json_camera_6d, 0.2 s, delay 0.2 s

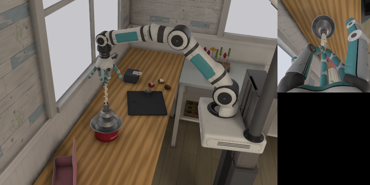R -193 -70 1622, -4 85 53, -2 53 -85, 3, tips 0 -9 146, 89 -29 145, 7 9 146, -5 7 146, -95 -31 143. Base. Camera 2004, 5 -84 -53
{"arm": {"position": [-0.193, -0.070, 1.622], "rotation": [0.999, 0.044, 0.002, -0.022, 0.532, -0.846], "gripper": 0.003, "thumb": [0.000, -0.009, 0.146], "index": [0.089, -0.029, 0.145], "middle": [0.007, 0.009, 0.146], "ring": [-0.005, 0.007, 0.146], "little": [-0.095, -0.031, 0.143]}, "base": [0.000, 0.000, 0.000]}

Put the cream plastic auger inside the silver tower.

{"arm": {"position": [-0.192, -0.062, 1.628], "rotation": [0.999, 0.043, 0.002, -0.022, 0.532, -0.847], "gripper": 0.000, "thumb": [0.001, 0.007, 0.135], "index": [0.089, -0.028, 0.145], "middle": [-0.003, -0.006, 0.135], "ring": [0.004, -0.005, 0.137], "little": [-0.100, -0.033, 0.140]}, "base": [0.000, 0.000, 0.000]}
